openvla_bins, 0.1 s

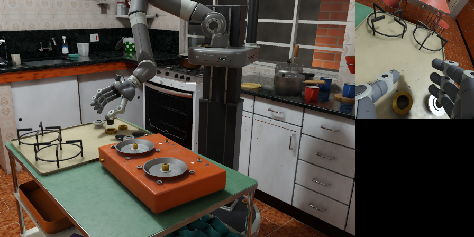R -330 -35 1494, -68 70 -23, -68 -48 55, 61, tips 0 -43 175, 30 42 178, 0 41 178, -30 42 178. Base. Camera 545, 1 -95 -31

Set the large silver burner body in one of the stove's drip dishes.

120 126 144 129 132 129 108 128 128 128 128 128 128 128 128 128 128 128 128 128 128 128
